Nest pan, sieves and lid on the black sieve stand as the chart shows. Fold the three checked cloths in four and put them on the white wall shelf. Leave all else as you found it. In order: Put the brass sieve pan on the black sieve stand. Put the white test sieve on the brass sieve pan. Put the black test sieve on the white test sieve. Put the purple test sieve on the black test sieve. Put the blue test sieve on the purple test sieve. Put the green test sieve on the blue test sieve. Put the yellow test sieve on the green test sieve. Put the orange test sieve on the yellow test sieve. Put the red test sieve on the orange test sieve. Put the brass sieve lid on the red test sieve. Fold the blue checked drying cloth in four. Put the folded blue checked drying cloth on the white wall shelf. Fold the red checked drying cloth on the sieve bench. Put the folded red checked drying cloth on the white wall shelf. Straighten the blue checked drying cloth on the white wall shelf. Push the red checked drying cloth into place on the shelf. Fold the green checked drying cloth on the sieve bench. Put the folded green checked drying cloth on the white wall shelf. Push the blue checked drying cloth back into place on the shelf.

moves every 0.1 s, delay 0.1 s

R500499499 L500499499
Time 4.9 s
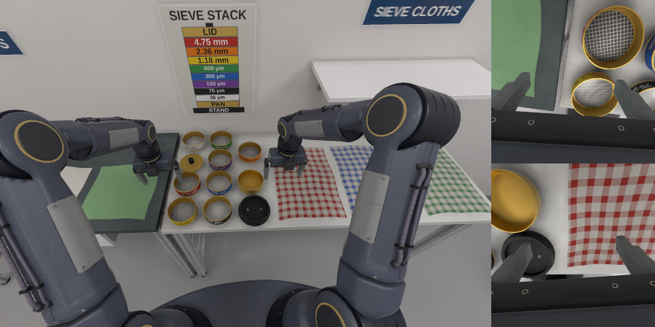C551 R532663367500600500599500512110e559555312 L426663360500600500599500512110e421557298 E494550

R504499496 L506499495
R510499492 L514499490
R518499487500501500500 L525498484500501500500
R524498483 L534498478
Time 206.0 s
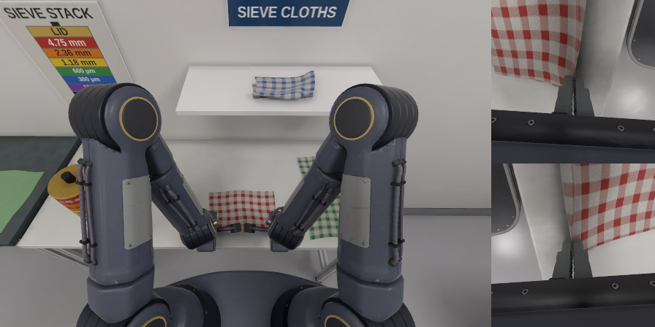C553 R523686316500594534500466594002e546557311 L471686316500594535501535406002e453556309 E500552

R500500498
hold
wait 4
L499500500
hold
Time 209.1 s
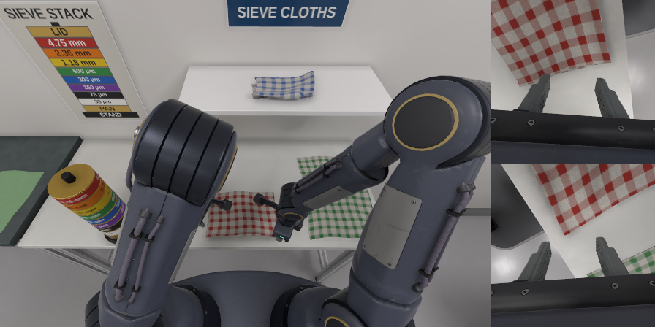C553 R529675315501600509539491592063e555545295 L466675327502600509461509408063e483549287 E500552

R505497503494514502500 L493497517495514502500
R504497502496511502500 L495497513495511502500
R503498501497507501500 L497498509497507501500
R501498499498504500500 L497499504499504500500
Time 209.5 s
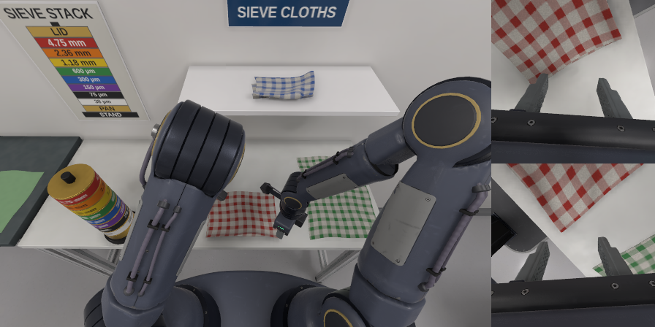C553 R531674316500600501555499583063e562547296 L464674334500600501444500417063e485553292 E500552

R500499499499501500503 L499499501500501500503
L500499499
hold
hold
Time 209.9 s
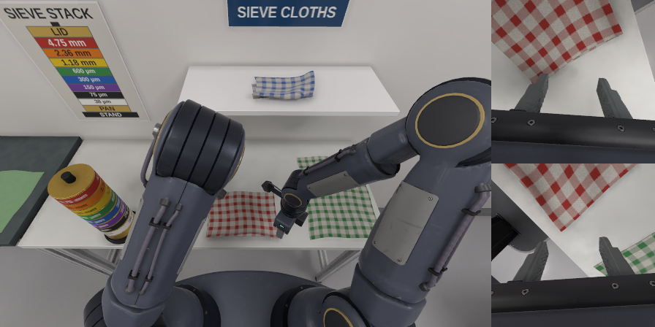C553 R531674316500600499557501582066e564547296 L463674335500600500443500418063e485553293 E500552

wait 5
R499500499
hold
hold
hold
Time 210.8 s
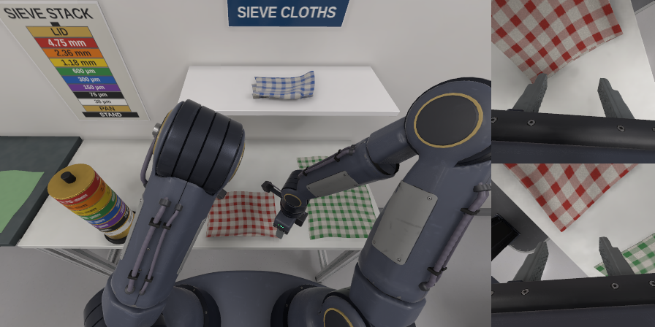C553 R531674316500600500557500582066e563547297 L463674335500600500443500418066e485553293 E500552

hold
L502500501501502499500
L505502505502504498500
L509504509504506498500
L513506512506509497500e497502505
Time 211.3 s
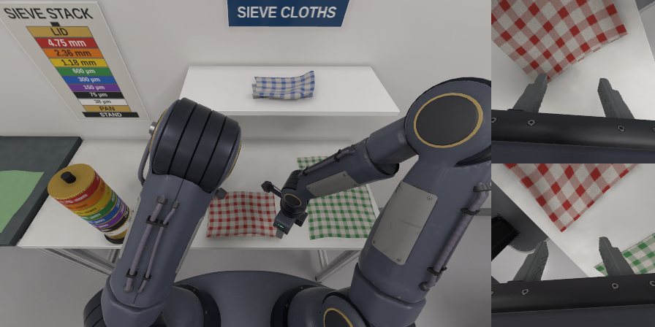C553 R531674316500600500557500582066e563547297 L465675337502600502440503420066e484553293 E500552

L517506515508511496500e495502506
L520506517510513496500e491501507
L522506520512514497500e489500509
L523505521513514498500e488501510
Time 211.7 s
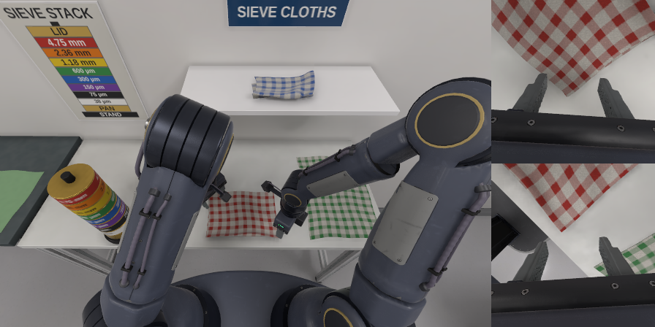C553 R531674316500600500557500582066e564547296 L473678344508599514427516434066e482553296 E500552

L524503522513515499500e486501511
L523501522514515500500e484501511
L521499521514514502500e482501511
L518497518513513505500e481501511
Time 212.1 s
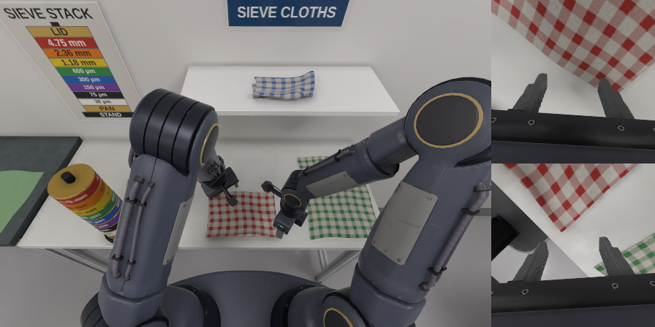C553 R531674316500600500557500582066e563547296 L483680354514594531414527456066e477554300 E500552

L516495516511512506500
L513495512509511508500e480502510
L511494508508511510500e477503511
L507493503505510512500e479502509
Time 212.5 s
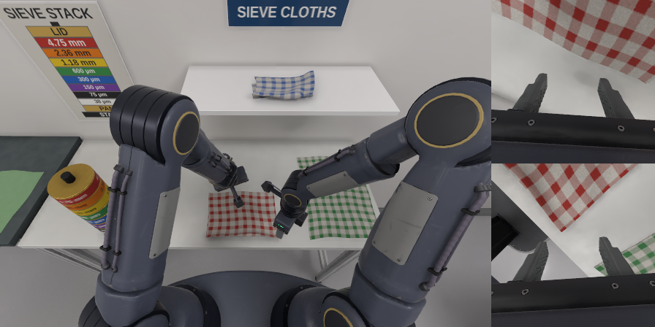C553 R531674316500600500557500582066e563547296 L490678361510590543405522476066e469555304 E500552

L502494500501507511500e480503510
L494497497495499508500e475505512
L489499493491494505500e470507513
L489499487488493503500e470508511
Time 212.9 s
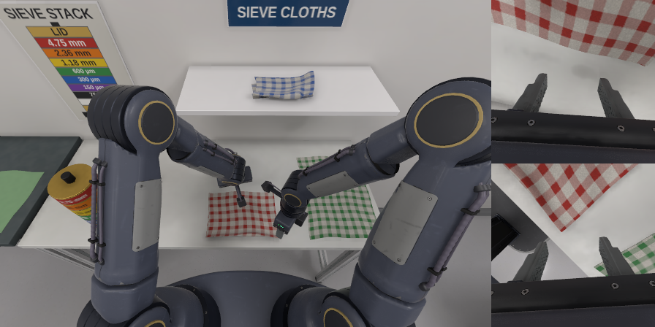C553 R531674316500600500557500582066e563547296 L489676360498592539403507479066e456557310 E500552

L492497482485495502500e471508509
L496496480484497500500e473508508
L499495480485498499500e477507506
L501493480486500498500
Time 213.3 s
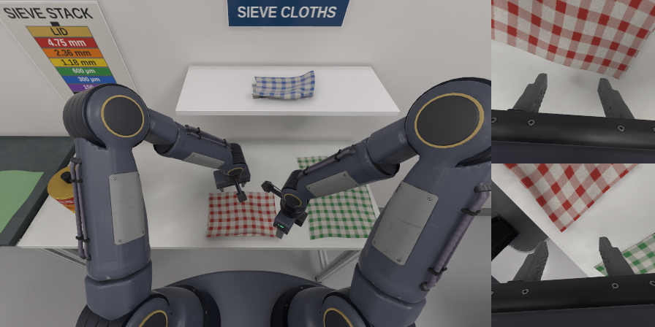C553 R531674316500600500557500582066e564547296 L487675352495598517404500472066e445560313 E500552

L503493482488501497500
L503493485490501497500
L502494489493501498500
L501496493495500499500
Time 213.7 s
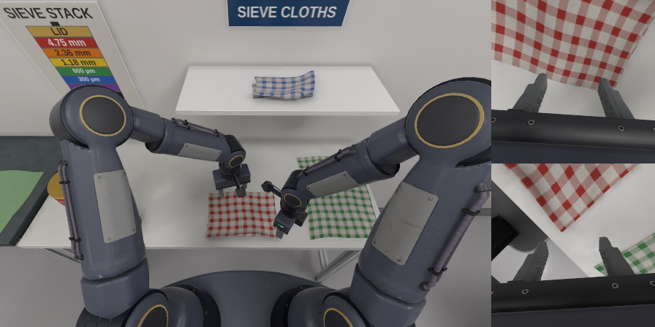C553 R531674316500600500557500582066e564547296 L488672346499600503403500474066e440561313 E500552

L500498497498500499500
hold
hold
R495500499501504500500 L502502500500501500500
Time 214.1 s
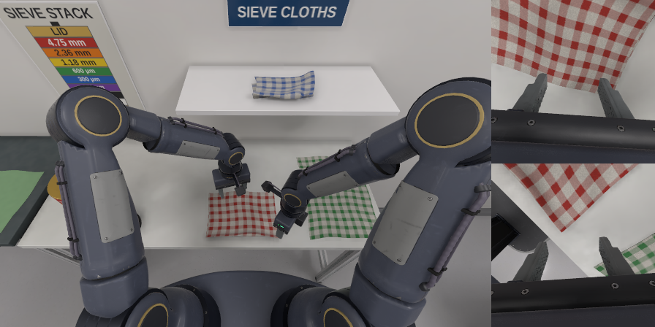C553 R531674316500600500557500582066e564547296 L488671345500600500403500474066e438561313 E500552

R490501499501509500500 L503504501500502500500
R485502498500513500500 L503505503500503500500
R482502498500516500500 L504506504500504500500
R480502498500518500500 L505507504500505500500
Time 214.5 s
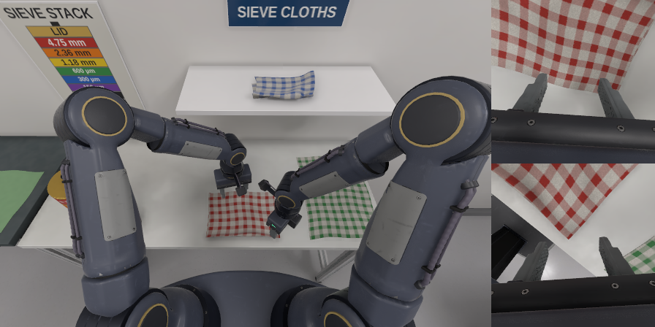C553 R526675316500600500569500573066e559547297 L489673346500600500403500478066e439563315 E500552

R481502498500517500500 L505507504500505500500
R480503497500517500500 L506507504500505500500
R481503498500517500500 L505507503501505500500
R481503498500518500500 L505507503501505500500
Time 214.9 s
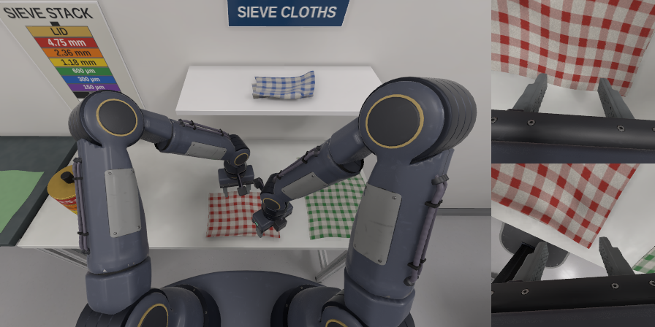C553 R517676315500600500585500552066e549547299 L492677348500600499401500485066e441566318 E500552

R481503498500518500500 L504506503500504500500
R480504498500517500500 L504506503500504500500
R478506499500517500500 L504508503500504500500
R474510500501517501500 L505508503500503500500
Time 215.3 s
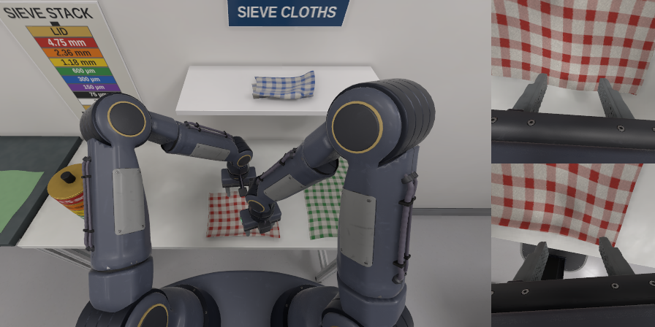C553 R509678315501600500596500527066e539548299 L494680350500600500400500492066e443569320 E500552

R471513500501516501500 L504508502500503500500
R475511500500513500500 L503506501501503500500
R484507500500509500500 L502504501501502500500
R492503500 L502502500500501500500
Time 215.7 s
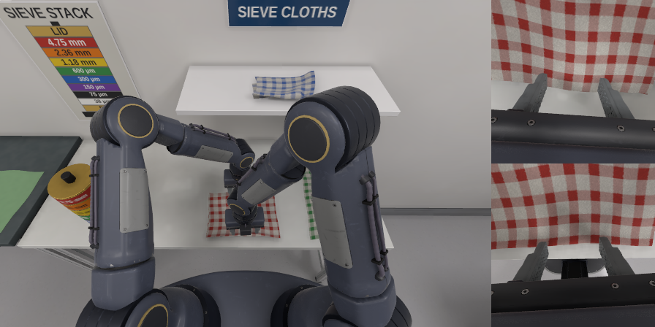C553 R497683315500600500600500504066e525553300 L496684351500600500400500496066e445572323 E500552

hold
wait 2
R500500499
hold
R500502499 L500502499
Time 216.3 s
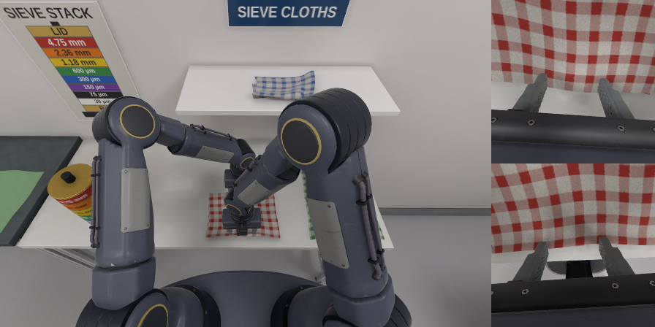C553 R496684315500600500600500503066e524553300 L496684351500600500400500497066e445573323 E500552

R501505499500501500500 L500504499
R501508499 L500507499
R500509499500500500500 L500509499
R500509500 L500510499
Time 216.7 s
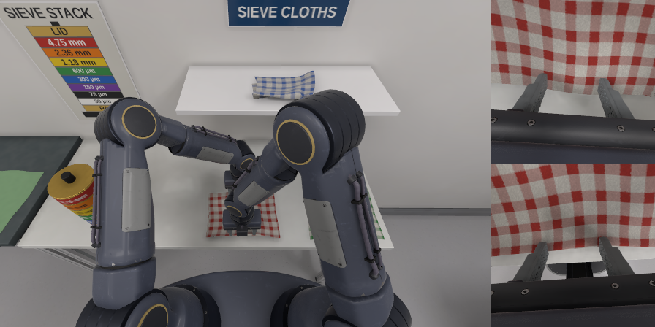C553 R497686315500600500600500502066e523555301 L496686351500600500400500497066e445574324 E500552

R500510499 L500510499
R500508499 L500507499
R500505499 L501504499
L500504499
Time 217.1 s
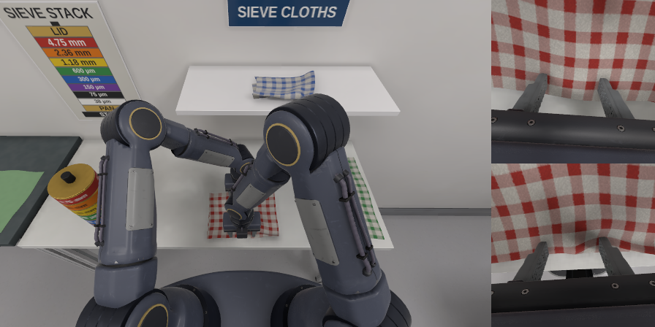C553 R496690316500600500600500503066e520557303 L496689351500600500400500497066e446576325 E500552

L500504499
hold
hold
R501504499500500500494 L500504499500500500494
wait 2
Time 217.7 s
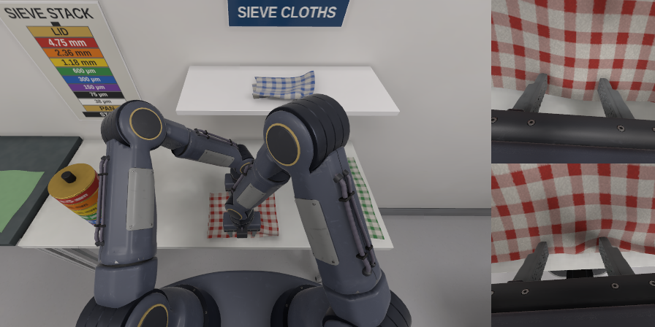C553 R496690316500600500600500503066e520557303 L496690352500600500400500497066e446576325 E500552

hold
hold
hold
R501504499499500500496 L500504499500500500496
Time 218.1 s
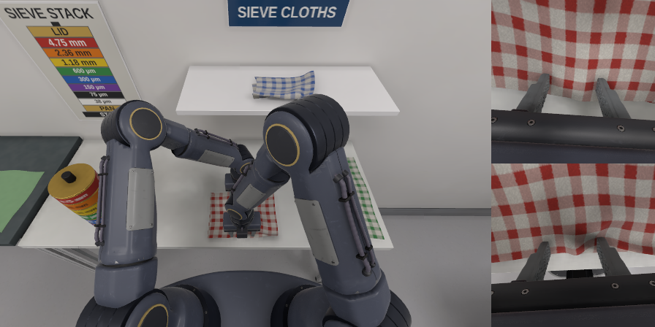C553 R496690316500600501600500503060e520557303 L496690352500600500400500497061e446576325 E500552

hold
R501504499500500500500
hold
R501504499500500500495 L499504499499500500495
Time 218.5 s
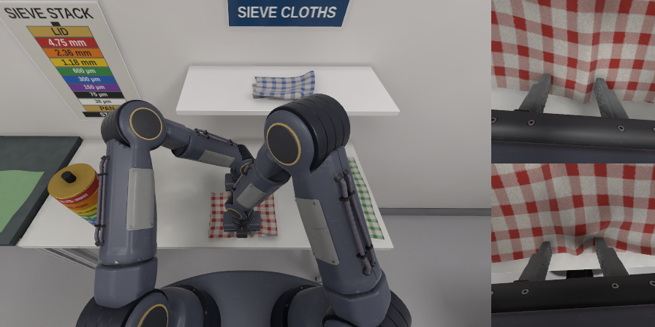C553 R496690316500600500600500503057e520557304 L496690352500600501400500497057e446576325 E500552

hold
hold
hold
R501504499500500500495 L500504499500500500495
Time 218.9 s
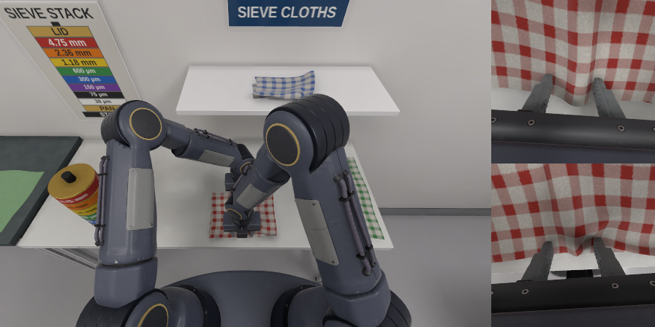C553 R496690316500600500600500503052e520557303 L496690352500600500400500497052e446576325 E500552

hold
hold
hold
R501504499499500500495 L499504498500500500496
hold
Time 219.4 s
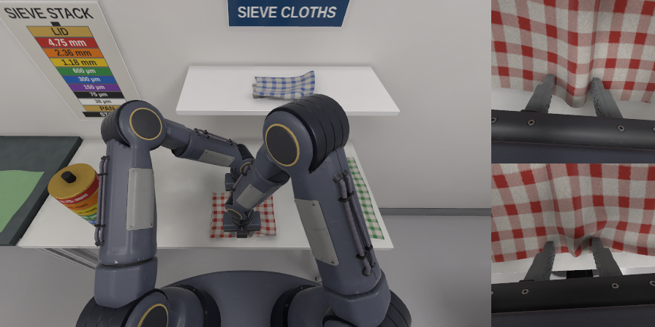C553 R496690316500600501600500503048e520557303 L496690352500600500400500497047e446576325 E500552

hold
hold
R501504498500500500496 L500504498500500501495
hold
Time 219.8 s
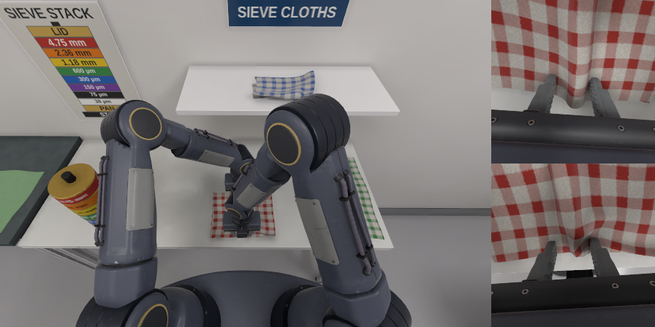C553 R496690316500600500600500503043e520557304 L496689352500600500400500497044e446576325 E500552

L500504498499500500500
hold
R501504498500500500495 L499504498500500500496
hold
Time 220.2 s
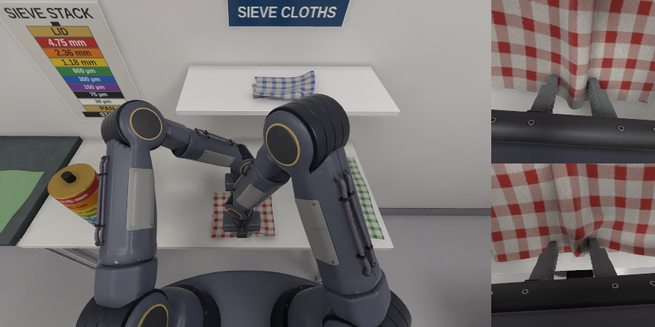C553 R496690316500600500600500503040e520557303 L496689352500600500400500497039e446576325 E500552

hold
R501504499499500500500
R501504499499500500495 L499504498499500500495
hold
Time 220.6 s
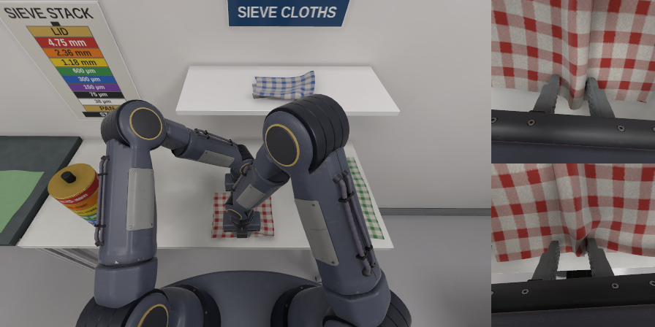C553 R496690316500600501600500503035e520557303 L496689352500600501400500497035e446576325 E500552

hold
hold
R501504498500500500495 L500504499500500501496
hold
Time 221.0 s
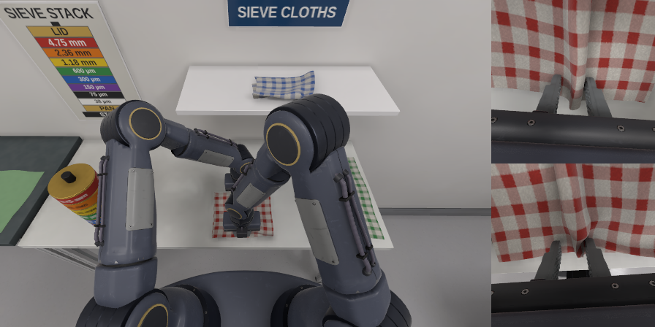C553 R496690316500600500600500503026e520557303 L496689352500600500400500497027e446576325 E500552

hold
hold
R501504498499500500495 L499504498499500500495
hold
hold
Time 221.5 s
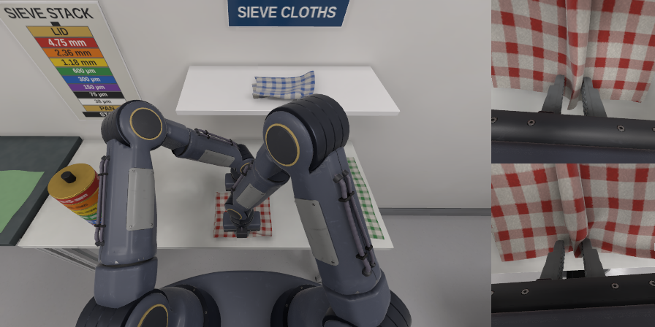C553 R496690316500600500600500503022e520557303 L496689352500600500400500497022e446576325 E500552

hold
R501504498500500500495 L499504498500500500495
hold
hold
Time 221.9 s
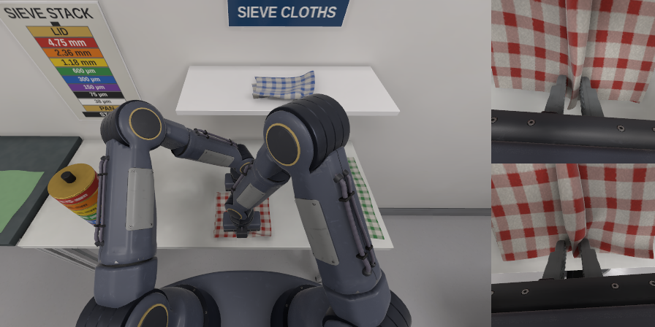C553 R496690316500600501600500503018e520557303 L496689352501600500400501497017e446576325 E500552

hold
R501504498499500500495 L499504499500500501496
hold
hold
hold
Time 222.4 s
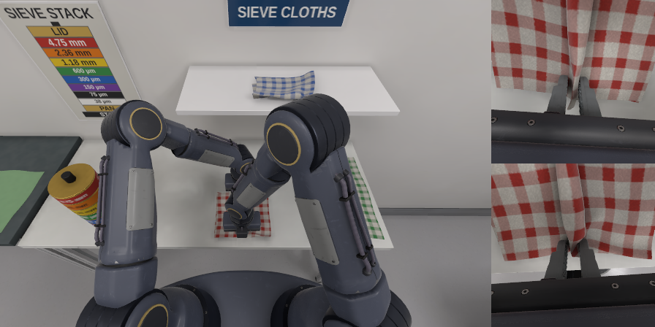C553 R496690316500600500600500503015e520557304 L496689352500600500400500497014e446576325 E500552

R501504498500500500492 L499504499500500500493
R501504498500500500492 L499504499500500500493
L499504498
hold
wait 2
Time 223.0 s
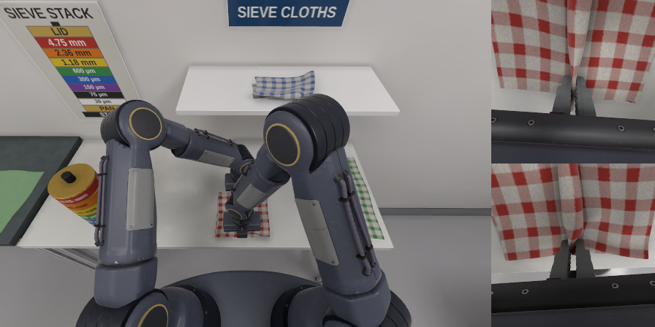C553 R496690316500600501600500503007e520557303 L496689352500600501400500497005e446576325 E500552

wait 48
R501502498 L499502498
R501500498 L499500498
hold
hold
hold
R500491498 L500492498
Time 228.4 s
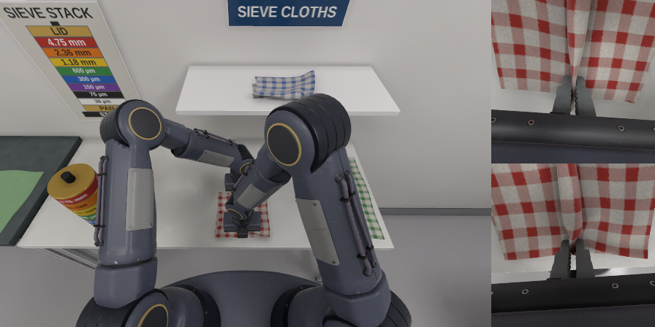C553 R497689316500600500600500503006e520557303 L496689351500600500400500497005e446576325 E500552

R501482498500499500500 L499482498500499500500
R502473496500494500500 L496473496500494500500
R505469494500490500500 L492469493500490500500
R506468495500488500500 L491468493500488500500
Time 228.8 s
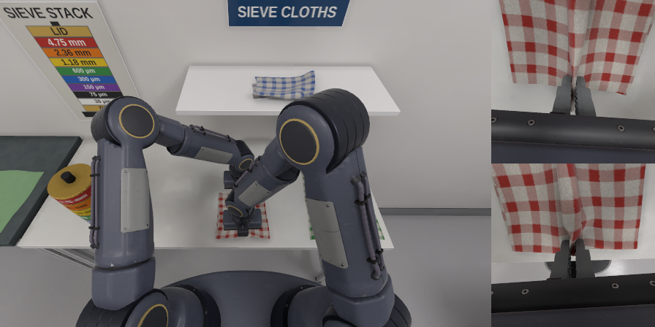C553 R497683315500600500600500507006e525552300 L495683351500600500400500493005e444571322 E500552

R505472496500488499500 L490472494499488500500
R506477498500487499500 L490477495499487500500
R507481500500485500500 L489480495500485501500
R507481500500485500500 L489481494500484501500
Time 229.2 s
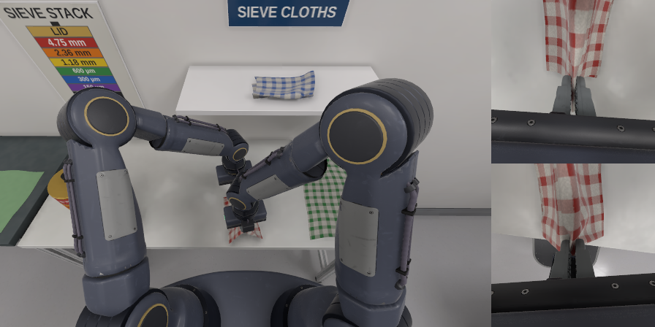C553 R499670313500600500597500525006e537545294 L490670348500600500403500475005e439562315 E500552

R507481500500485500500 L489480493500485500500
R506480501500485500500 L488479493500485500500
R505479502500485500500 L489478493500484500500
R505477503500484500500 L489477493500484500500
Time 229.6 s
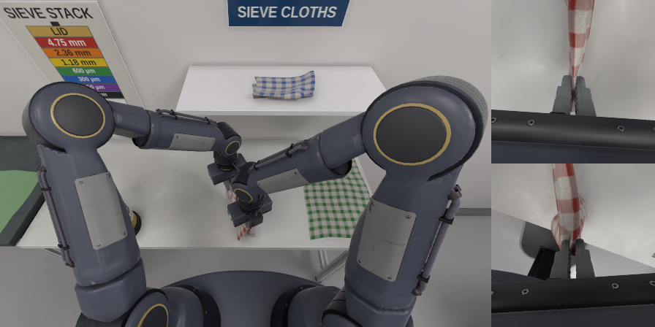C553 R502662314500600500588500547006e547542291 L485662346500600500412500453005e436556307 E500552

R505476504500484500500 L489477492500485500500
R504476505500485499500 L489476493500485500500
R503475507501486498500 L489475494501485499500
R502476508502486497500 L489476494502486498500
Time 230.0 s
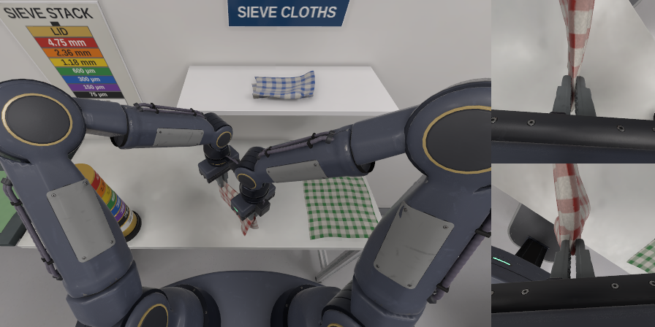C553 R504651316500600500574500567006e555541287 L480651343500600500426501433005e432549298 E500552

R501478508504486496500 L490477495504486497500
R501478509505486496500 L490477496505486496500
R500476510506486496500 L490476496505486496500
R500475511506486496500 L491475497506486496500
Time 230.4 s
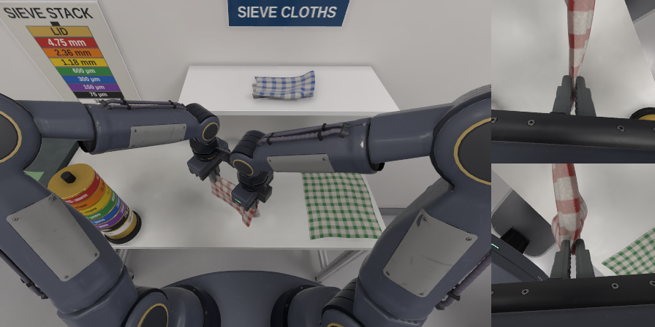C553 R505641320504600506558492581006e558539283 L476641341504600507442508419005e427544287 E500552

R500474512506487497500 L491475497506487497500
R499473512506486497500 L491473497506486497500
R498473512507486497500 L492473496506486498500
R498474512507487498500 L492474496506487498500
